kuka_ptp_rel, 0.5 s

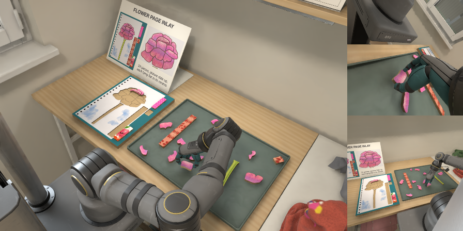R joints 92 77 87 111 -42 88 -100, 333 -98 42, 0 1 -100, -42 91 1, 24, tips 13 14 105, 13 65 106, 6 37 59. Torso joints 446. Base. Camera -141 -419 845, 55 44 -71, 64 -77 1

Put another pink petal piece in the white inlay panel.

PTP_REL {A1 -15.48, A2 -1.65, A3 0.27, A4 0.77, A5 1.83, A6 -12.63, A7 15.55}
GRIP(9.6)
